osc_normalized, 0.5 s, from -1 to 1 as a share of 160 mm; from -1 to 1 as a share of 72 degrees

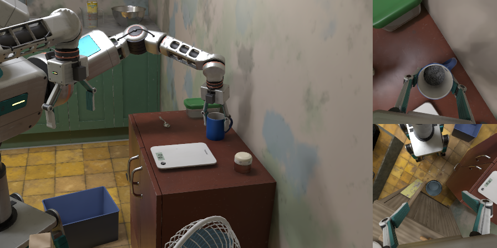R 495 7 276, 0 0 -100, 0 100 0, 144. L 645 652 62, 0 21 -98, 100 0 0, 77. Camera 1357 -842 796, -45 79 -41, 86 51 4

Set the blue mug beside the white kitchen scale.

[0.000, 0.000, 0.000, 0.000, 0.000, 0.000, -1.00, -0.081, -0.089, 0.156, -0.001, 0.001, -0.146, 0.06]
